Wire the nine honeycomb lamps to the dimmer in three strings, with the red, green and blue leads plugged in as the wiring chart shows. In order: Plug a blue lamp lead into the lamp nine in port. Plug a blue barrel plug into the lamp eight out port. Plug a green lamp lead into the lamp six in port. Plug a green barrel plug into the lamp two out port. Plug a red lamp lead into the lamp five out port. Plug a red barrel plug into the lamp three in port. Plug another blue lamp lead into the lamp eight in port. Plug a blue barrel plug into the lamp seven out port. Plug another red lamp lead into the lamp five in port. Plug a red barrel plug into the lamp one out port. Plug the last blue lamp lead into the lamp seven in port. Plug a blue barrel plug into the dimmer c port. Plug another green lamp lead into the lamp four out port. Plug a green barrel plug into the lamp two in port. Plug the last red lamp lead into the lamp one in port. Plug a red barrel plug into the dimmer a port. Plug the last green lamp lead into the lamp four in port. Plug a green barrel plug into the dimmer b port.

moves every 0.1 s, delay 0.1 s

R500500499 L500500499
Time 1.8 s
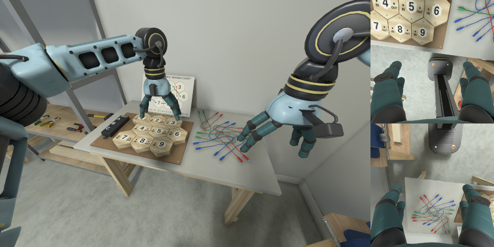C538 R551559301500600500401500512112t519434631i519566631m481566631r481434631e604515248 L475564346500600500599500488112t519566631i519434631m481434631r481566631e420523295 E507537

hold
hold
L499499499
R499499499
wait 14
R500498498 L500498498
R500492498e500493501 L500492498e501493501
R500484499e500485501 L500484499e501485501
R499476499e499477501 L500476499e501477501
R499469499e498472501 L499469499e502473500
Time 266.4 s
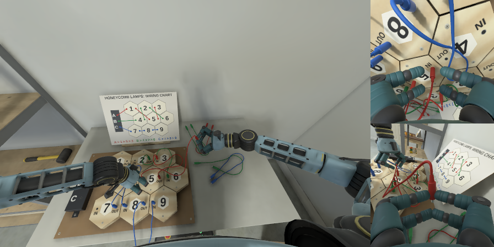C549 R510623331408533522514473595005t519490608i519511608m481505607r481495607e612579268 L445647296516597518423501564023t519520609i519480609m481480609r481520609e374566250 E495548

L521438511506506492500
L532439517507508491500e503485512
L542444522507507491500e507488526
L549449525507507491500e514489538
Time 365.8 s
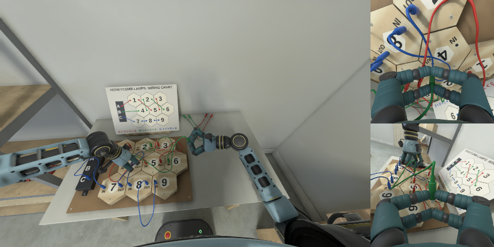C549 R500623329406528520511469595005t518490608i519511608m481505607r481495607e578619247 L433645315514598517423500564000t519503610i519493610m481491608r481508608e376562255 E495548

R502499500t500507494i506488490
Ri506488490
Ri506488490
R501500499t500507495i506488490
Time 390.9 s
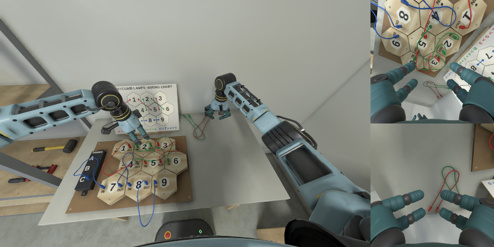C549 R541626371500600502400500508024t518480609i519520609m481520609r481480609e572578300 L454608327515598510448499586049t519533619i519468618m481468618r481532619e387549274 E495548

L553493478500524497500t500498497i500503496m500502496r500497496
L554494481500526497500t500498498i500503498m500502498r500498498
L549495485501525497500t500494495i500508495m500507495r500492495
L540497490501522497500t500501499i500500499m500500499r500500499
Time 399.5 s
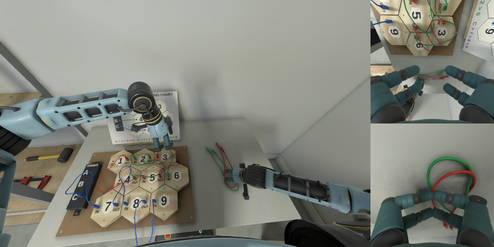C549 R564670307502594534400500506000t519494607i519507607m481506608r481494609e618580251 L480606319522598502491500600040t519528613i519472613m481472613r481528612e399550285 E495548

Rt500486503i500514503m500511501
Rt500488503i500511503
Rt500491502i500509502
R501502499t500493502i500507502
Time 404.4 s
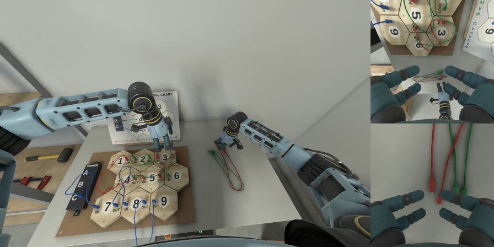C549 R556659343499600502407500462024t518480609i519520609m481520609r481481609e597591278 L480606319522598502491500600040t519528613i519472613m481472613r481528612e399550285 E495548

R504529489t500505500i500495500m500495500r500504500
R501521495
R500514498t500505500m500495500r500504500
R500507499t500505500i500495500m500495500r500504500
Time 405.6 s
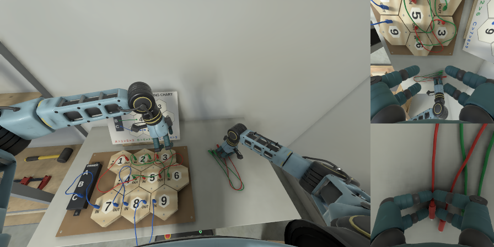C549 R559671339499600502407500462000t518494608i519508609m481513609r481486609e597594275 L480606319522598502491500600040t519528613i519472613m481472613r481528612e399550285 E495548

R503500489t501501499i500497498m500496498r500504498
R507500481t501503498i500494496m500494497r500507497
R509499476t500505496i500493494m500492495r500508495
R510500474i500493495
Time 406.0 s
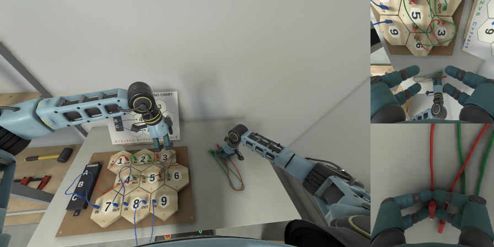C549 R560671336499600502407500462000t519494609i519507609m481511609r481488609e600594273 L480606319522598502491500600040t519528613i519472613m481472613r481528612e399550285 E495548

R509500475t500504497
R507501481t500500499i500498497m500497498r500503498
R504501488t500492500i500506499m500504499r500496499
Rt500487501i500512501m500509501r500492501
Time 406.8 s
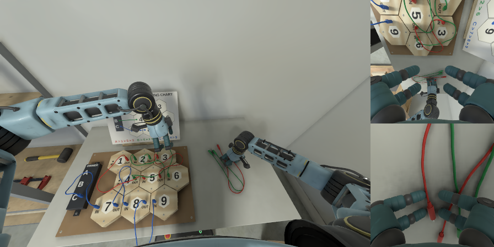C549 R563671327499600502407500462021t519481608i519518608m481519609r481481609e606591267 L480606319522598502491500600040t519528613i519472613m481472613r481528612e399550285 E495548

hold
Rt500500501i500499500m500498499r500502499
Rt500503499i500494498m500494497r500505497
Rt500505498i500491497m500492496r500508496
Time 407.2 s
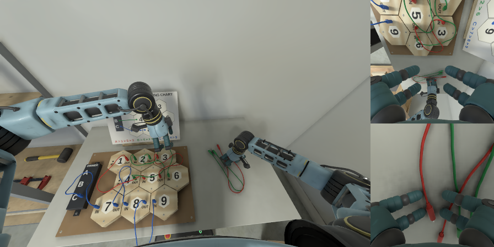C549 R563671327499600502407500462028t519478608i519522608m481519608r481481609e606591267 L480606319522598502491500600040t519528613i519472613m481472613r481528612e399550285 E495548

Rt500505498
Rt500500502i500502502m500504502r500496502
hold
Rt500498503m500506503r500494503
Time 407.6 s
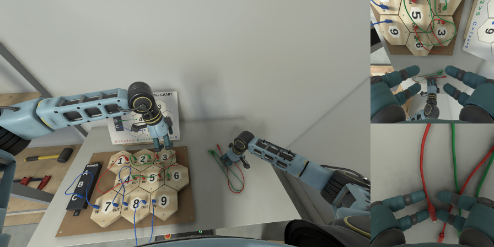C549 R563671327499600502407500462018t519482607i519515606m481514606r481486606e605591267 L480606319522598502491500600040t519528613i519472613m481472613r481528612e399550285 E495548

R500500499t500498503
R500500499500499500500i500502502
R501498500500494500500t500498502i500501501
R501494502500487500500t500497502
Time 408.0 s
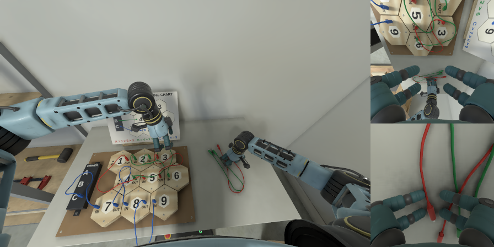C549 R563671327500600502408500462022t519481609i519519609m481520609r481480609e606591267 L480606319522598502491500600040t519528613i519472613m481472613r481528612e399550285 E495548

R501489503500482500500
R500485503500481500500t500499500
R500493502500486500500t500501499
R500505501500492500500t500506498i500495500m500496500r500505500
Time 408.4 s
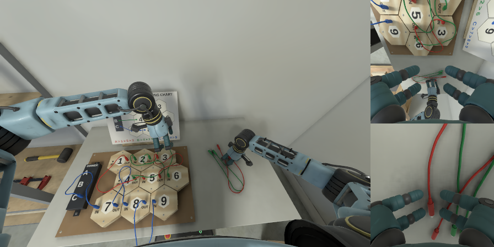C549 R563668328499600502415500447025t519478611i519520609m481520609r481480609e606590268 L480606319522598502491500600040t519528613i519472613m481472613r481528612e399550285 E495548

R499513499t500506499
R500513499t500506499i500495500m500495500r500505500
Rt500505500i500495500m500495500r500505500
R500503499t500505500i500495500m500495500r500505500
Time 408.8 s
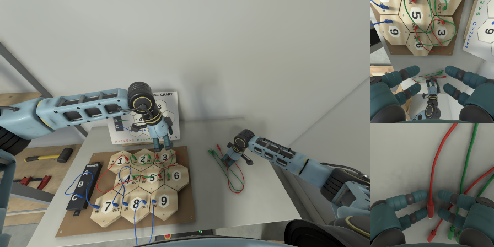C549 R563671329499600501419500441015t519485609i519515609m481516609r481485609e605591268 L480606319522598502491500600040t519528613i519472613m481472613r481528612e399550285 E495548

Rt500504500i500496500m500495500r500505500
Rt500504501i500496501m500495501r500500501
Rt500504501i500496501m500501500r500499500
Rt500504501i500496501
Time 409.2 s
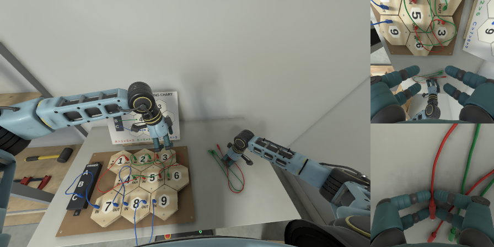C549 R564671329499600501419500441002t519491609i519509609m481512609r481488609e605591269 L480606319522598502491500600040t519528613i519472613m481472613r481528612e399550285 E495548

Rt500505500i500495500
Rt500505500
R502501495t500500499i500499500m500499500
R505499491t500502498i500496498m500496498r500504498
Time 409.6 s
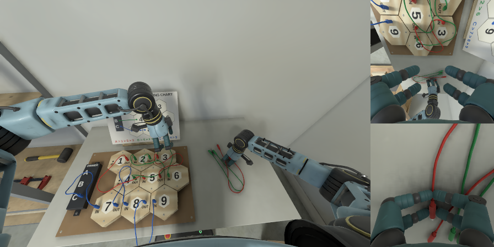C549 R564671329499600501419500441000t518494609i519508609m481513609r481487609e605591269 L480606319522598502491500600040t519528613i519472613m481472613r481528612e399550285 E495548

R510499484t500504497i500494496m500493496r500507496
R514499480t500505496i500492494m500492495r500508495
R515499477i500493495m500493496
R515500478m500494496r500506496
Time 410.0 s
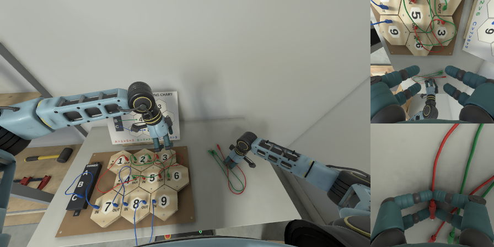C549 R567671324499600501419500441000t519494609i519507609m481511608r481489608e610588264 L480606319522598502491500600040t519528613i519472613m481472613r481528612e399550285 E495548

R511501483t500501498i500497497m500497497r500503497
R507501489t500493500i500505499m500503499r500497499
Rt500487501i500512501m500508501r500492501
Rt500487501i500513501m500509501r500491501
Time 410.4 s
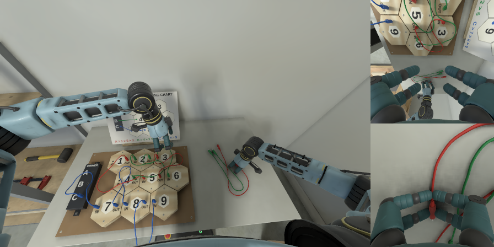C549 R571671319499600502419500441003t519490608i519509608m481513608r481487608e613585261 L480606319522598502491500600040t519528613i519472613m481472613r481528612e399550285 E495548

Rt500489501i500512501
Rt500492501i500509501m500503501
Ri500507501r500499500
hold
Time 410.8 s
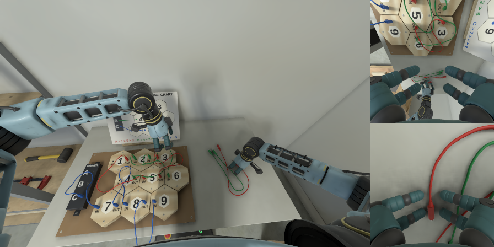C549 R571671319499600501419500441025t518479608i519520608m481520609r481480609e613585261 L480606319522598502491500600040t519528613i519472613m481472613r481528612e399550285 E495548

Rt500499500i500499500m500498499r500502499
Rt500503499i500494499m500495498r500505498
Rt500506498i500491497m500493496r500507496
Rr500506497
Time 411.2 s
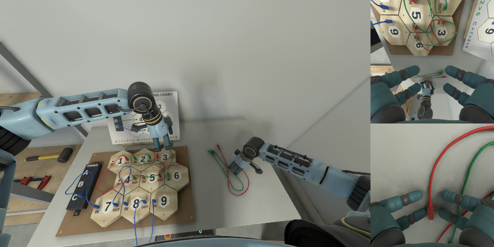C549 R571671319499600501419500441025t518479608i519520608m481517608r481483608e613585261 L480606319522598502491500600040t519528613i519472613m481472613r481528612e399550285 E495548

Rt500504499i500495498m500497498
Rt500498502i500504503m500506503r500494503
Rt500497503
hold
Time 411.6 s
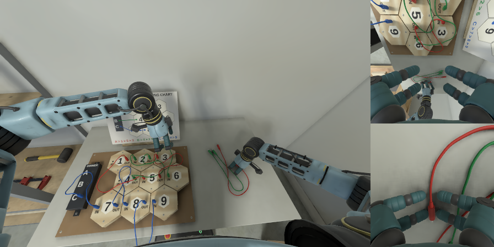C549 R571671319499600501419500441019t518482608i519517608m481518608r481482608e613585261 L480606319522598502491500600040t519528613i519472613m481472613r481528612e399550285 E495548

Rt500497502
Ri500503502
Rt500497502
hold
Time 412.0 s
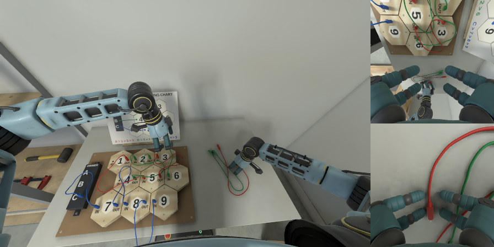C549 R571671319499600501419500441022t518481609i519519608m481520609r481480609e613585261 L480606319522598502491500600040t519528613i519472613m481472613r481528612e399550285 E495548

R497500503i500503502
R494499508500499500500
R489499514500498501500i500503501
R485499520501497501500t500498501
R484500519
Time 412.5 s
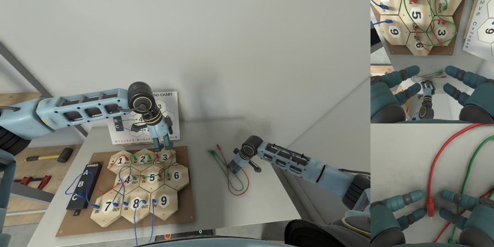C549 R569671322499600501420500440026t518479610i519521610m481520609r481480609e610587264 L480606319522598502491500600040t519528613i519472613m481472613r481528612e399550285 E495548

R487500516t500501500i500499500m500498500r500502500
R491501509t500505500i500495500m500495501r500505501
R495503505m500495500
Rt500505500i500495500m500495500r500505500
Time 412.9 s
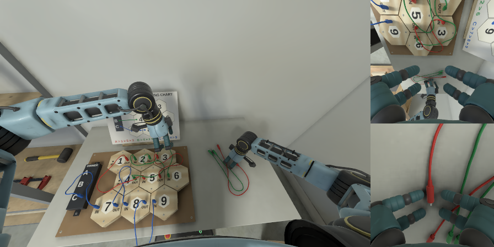C549 R565671327499600502421500439021t518482609i519519609m481517609r481483609e607590267 L480606319522598502491500600040t519528613i519472613m481472613r481528612e399550285 E495548

Rt500505500i500495500m500495500r500505500
Rt500505500i500495500m500495500r500505500
R500502499t500505500i500495500m500495500r500505500
Rt500504501i500496501m500495500r500505500
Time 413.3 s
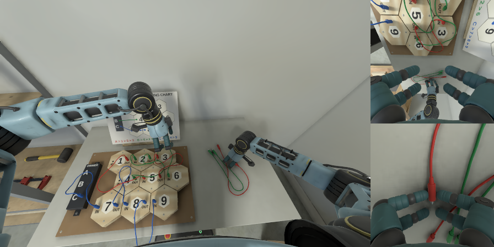C549 R565671327499600502421500439010t518487609i519514608m481512609r481488609e607590267 L480606319522598502491500600040t519528613i519472613m481472613r481528612e399550285 E495548

Rt500499501i500501501m500495500r500505500
Rt500498500m500495500r500505500
Rt500501499i500498499m500499499r500501499
Rt500504499i500495498m500497497r500503497
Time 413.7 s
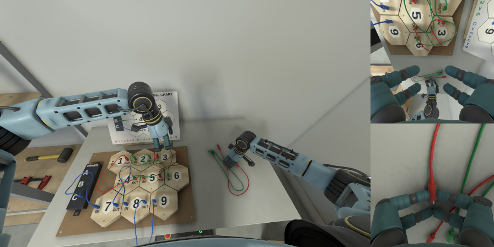C549 R565671327499600502421500439008t518488609i519513609m481507609r481493609e607590267 L480606319522598502491500600040t519528613i519472613m481472613r481528612e399550285 E495548

Rt500506497i500493496m500495495r500505495
Ri500493496
Ri500493496r500505496
Rt500504498
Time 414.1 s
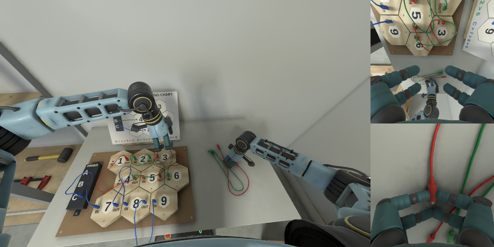C549 R565671327499600502421500439006t518490608i519512608m481506607r481494607e607590267 L480606319522598502491500600040t519528613i519472613m481472613r481528612e399550285 E495548

hold
Rt500506497i500491495m500494495r500507495
R500498499t500508495i500488492m500490492r500510492 L500499500
R500493499i500487492 L499499502
R500486499 L499499503500501500500
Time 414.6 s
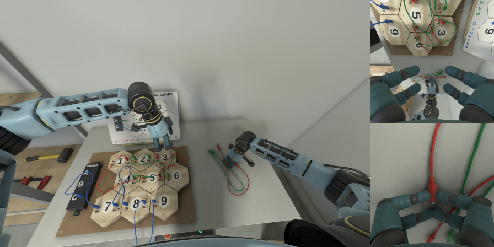C549 R565671327499600502421500439005t518491608i519512608m481505607r481495607e607590267 L480606319522598502491500600040t519528613i519472613m481472613r481528612e399550285 E495548

R499477499 L499500502
R499467499e509485502
R499455498500504502500
R500443499500516510500
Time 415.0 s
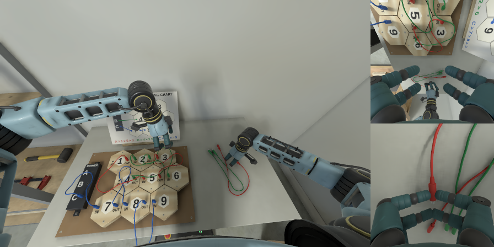C549 R564663327498600502421500439005t518491608i519511609m481505607r481495607e609587267 L480606320522598501492500600040t519528613i519472613m481472613r481528612e399550285 E495548

R500435499500529518500
R500430499498539524500 L500499499
R498428498496543528500
R496427498492545531500
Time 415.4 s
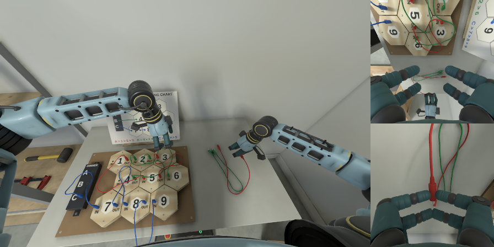C549 R564642327480598506407483468005t518491608i519511609m481505607r481495607e616576262 L480605320522598501492500600040t519528613i519472613m481472613r481528612e399550285 E495548

R495427499488546533500
R494427499483546535500
R493427500479545537500
R492428500475544539500
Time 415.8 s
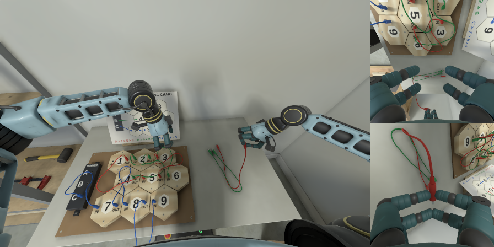C549 R562614327446583512421445528005t518491608i519511609m481505607r481495607e623556251 L480605320522598501492500600040t519528613i519472613m481472613r481528612e399550285 E495548

R492429500471542540500
R493430500467538541500
R495434500466533540500
R497444501469525535500
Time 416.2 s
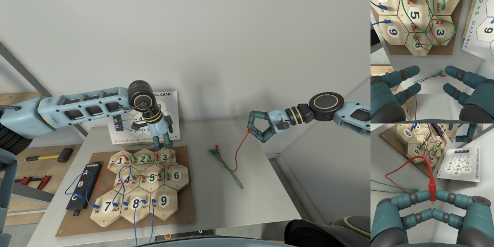C549 R559594327423562517466438571005t518491608i519511609m481505607r481495607e623546246 L480605320522598501492500600040t519528613i519472613m481472613r481528612e399550285 E495548

R498456501474519530500e501501492
R498463500477514525500i500487490e503515492
R499468500480511522500e504525494
R497470499483508517500e503525496
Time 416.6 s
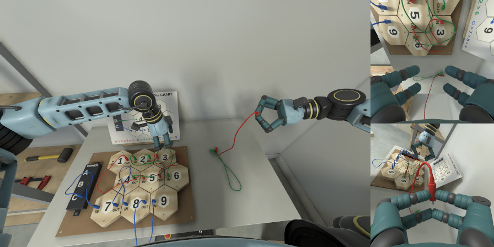C549 R558579327410539520502458591005t518491608i519511609m481505607r481495607e624544242 L480606320522598501492500600040t519528613i519472613m481472613r481528612e399550285 E495548

R491468498489504511500e502517500
R485465498
R478463497
R472463497
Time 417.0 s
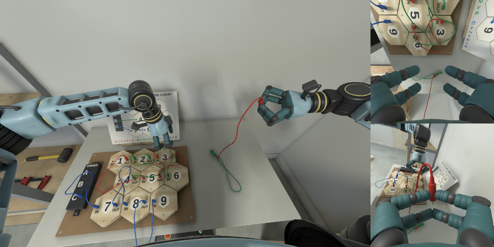C549 R554566327407531521512471595005t518491608i519511609m481505607r481495607e624550241 L480606320522598501492500600040t519528613i519472613m481472613r481528612e399550285 E495548

R465462496
R460463495
R457462495
R456463495
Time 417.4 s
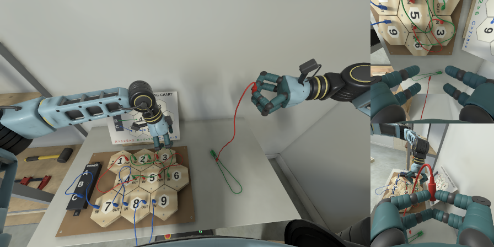C549 R544556326407531521511471595005t518491608i519511609m481505607r481495607e624551244 L480606320522598501492500600040t519528613i519472613m481472613r481528612e399550285 E495548

R455462495
R455463494
R455462494
R457463494
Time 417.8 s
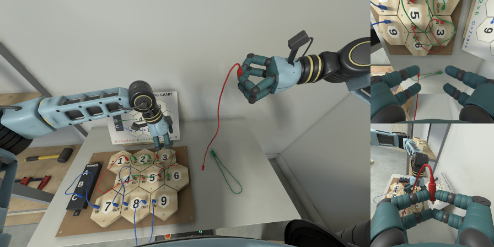C549 R527542325407531521511471595005t518491608i519511609m481505607r481495607e622552257 L480606320522598502492500600040t519528613i519472613m481472613r481528612e399550285 E495548

R462462495
R468462496
R475463496e486488528
R482467497e488488522
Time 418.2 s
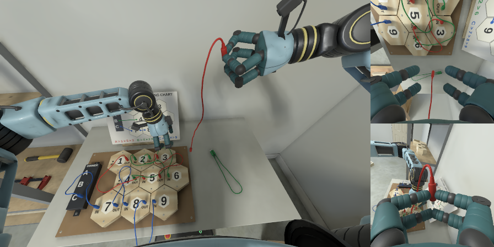C549 R517531324407531520511471595005t518491608i519511609m481505607r481495607e618552267 L480606320522598502492500600040t519528613i519472613m481472613r481528612e400550285 E495548

R490478497
hold
hold
hold
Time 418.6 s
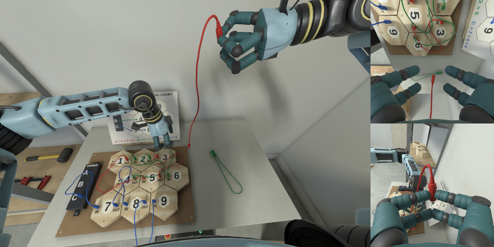C549 R514524324407531521512471595005t518491608i519511609m481505607r481495607e615548272 L480606320522598502492500600040t519528613i519472613m481472613r481528612e400550285 E495548

hold
hold
hold
hold
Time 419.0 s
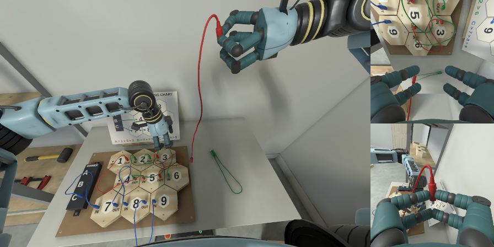C549 R514524324407530521512471595005t518491608i519511609m481505607r481495607e615548272 L480606320522598501492500600040t519528613i519472613m481472613r481528612e399550285 E495548

R498500498
hold
hold
hold
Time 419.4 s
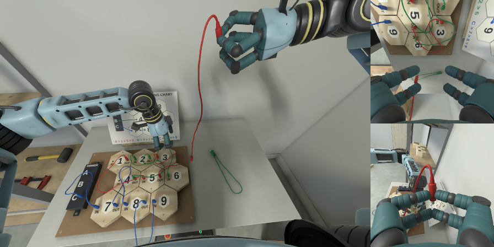C549 R513524324407530521512471595005t518491608i519511609m481505607r481495607e615548272 L480606320522598501492500600040t519528613i519472613m481472613r481528612e399550285 E495548

hold
hold
R500499498
hold
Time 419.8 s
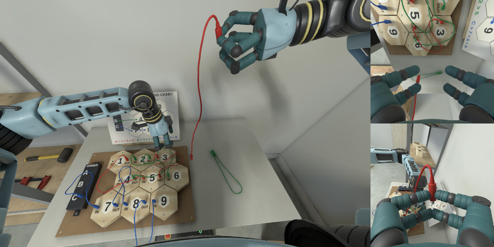C549 R513524324407530521512471595005t518491608i519511609m481505607r481495607e615548272 L480606320522598501492500600040t519528613i519472613m481472613r481528612e399550285 E495548

hold
hold
hold
hold
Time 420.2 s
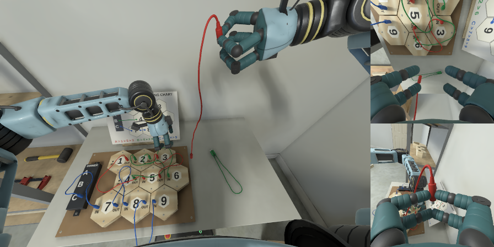C549 R514524324407530521512471595005t518491608i519511609m481505607r481495607e615548272 L480606320522598501492500600040t519528613i519472613m481472613r481528612e399550285 E495548

hold
Rt500507496i500487489
hold
hold
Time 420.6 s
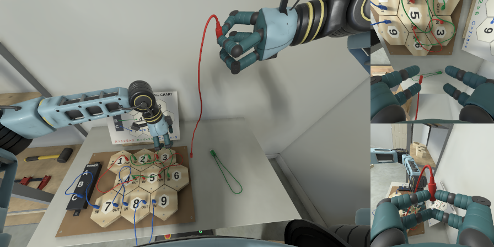C549 R514524324407530521512471595005t518490608i519511608m481505607r481495607e615548272 L480606320522598501492500600040t519528613i519472613m481472613r481528612e399550285 E495548

hold
hold
hold
hold
